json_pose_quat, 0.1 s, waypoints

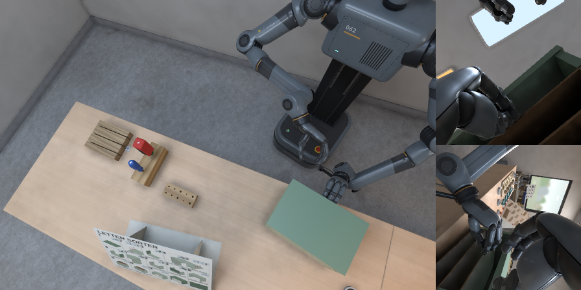R 515 73 192, 78 34 -52, -35 93 9, 36, tips 17 21 124, 26 73 125, 6 73 124, -15 73 121. L 591 208 109, 100 4 5, 4 12 -99, 0, tips 14 -50 121, 24 -52 124, 6 -53 124, -13 -51 121. Base. Camera 879 30 1094, -21 -28 -94, -62 78 -9
{"right": {"position": [0.515, 0.073, 0.192], "rotation": [0.473, -0.133, 0.862, 0.124], "gripper": 0.036, "thumb": [0.017, 0.021, 0.124], "index": [0.026, 0.073, 0.125], "middle": [0.006, 0.073, 0.124], "ring": [-0.015, 0.073, 0.121]}, "left": {"position": [0.591, 0.208, 0.109], "rotation": [0.549, -0.468, 0.508, -0.470], "gripper": 0.000, "thumb": [0.014, -0.050, 0.121], "index": [0.024, -0.052, 0.124], "middle": [0.006, -0.053, 0.124], "ring": [-0.013, -0.051, 0.121]}, "base": [0.000, 0.000, 0.000]}

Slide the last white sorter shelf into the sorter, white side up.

{"right": {"position": [0.515, 0.073, 0.191], "rotation": [0.472, -0.133, 0.862, 0.126]}, "left": {"position": [0.593, 0.208, 0.109], "rotation": [0.551, -0.466, 0.509, -0.468], "thumb": [0.020, -0.069, 0.109], "index": [0.023, -0.037, 0.117], "middle": [0.006, -0.046, 0.120]}}
